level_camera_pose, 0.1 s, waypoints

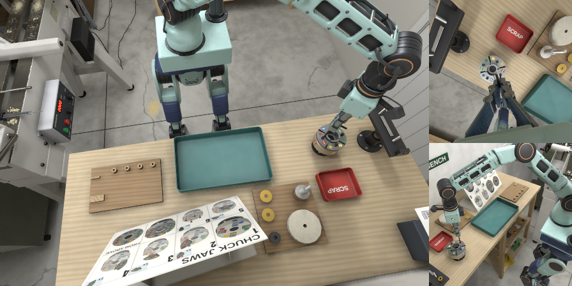R 354 632 340, 0 100 0, -56 -1 -83, 4. Base. Camera 809, -2 91 41, 100 2 0
R589658335500600500444499417004 B500500500

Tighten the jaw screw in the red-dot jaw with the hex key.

R589658335499600499488499401000
